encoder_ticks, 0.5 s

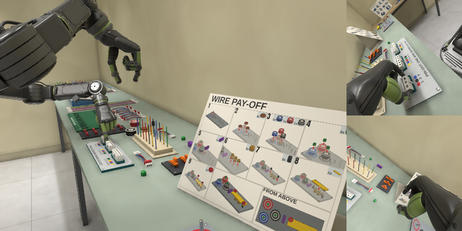R joints 115 48 -82 104 -99 90 -125, 501 -195 328, 1 0 -100, 100 0 1, 20, tips 15 22 124, 15 71 125, 7 44 74, -10 40 66, -21 40 59. L joints 63 49 -64 84 105 -74 -63, 495 210 37, 1 0 -100, -1 100 0, 24, tips 15 -19 124, 15 -73 125, 6 -45 63, -10 -43 56, -22 -42 51. Torso joints 358. Base. Camera 266 -1018 424, 40 88 -24, 90 -42 -5
3353,2590,1112,3227,924,3072,628,20,15,22,124,15,71,125,7,44,74,-10,40,66,-21,40,59,2769,2604,1319,3000,3238,1205,1328,24,15,-19,124,15,-73,125,6,-45,63,-10,-43,56,-22,-42,51,358,0,0,2048

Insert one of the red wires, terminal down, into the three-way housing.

3353,2590,1112,3227,924,3072,628,20,15,21,124,15,72,125,7,43,74,-10,40,66,-21,40,59,2781,2606,1325,3005,3241,1192,1339,38,15,-11,124,15,-83,125,6,-44,70,-10,-40,64,-21,-39,58,358,0,0,2048
